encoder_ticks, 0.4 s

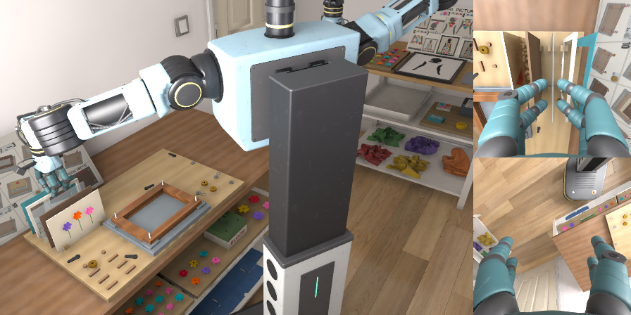R joints 20 115 -13 126 -66 83 118, 341 -368 425, 0 0 -100, 0 100 0, 112, tips 19 -66 131, 19 66 131, -19 66 131, -19 -66 131. L joints 11 78 -28 77 82 -71 -160, 389 569 174, 0 0 -100, 88 47 0, 13, tips 19 15 131, 19 -14 131, -19 -15 131, -19 15 131. Torso joints 830. Base. Camera -734 470 904, 76 -34 -55, -43 -90 -4
2272,3355,1904,3484,1297,2993,3387,112,19,-66,131,19,66,131,-19,66,131,-19,-66,131,2173,2941,1728,2924,2985,1240,228,13,19,15,131,19,-14,131,-19,-15,131,-19,15,131,830,0,0,2048

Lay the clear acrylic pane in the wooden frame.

2272,3355,1903,3485,1297,2993,3387,112,19,-66,131,19,66,131,-19,66,131,-19,-66,131,2188,2891,1715,2879,2949,1252,205,13,19,15,131,19,-15,131,-19,-15,131,-19,15,131,830,0,0,2048
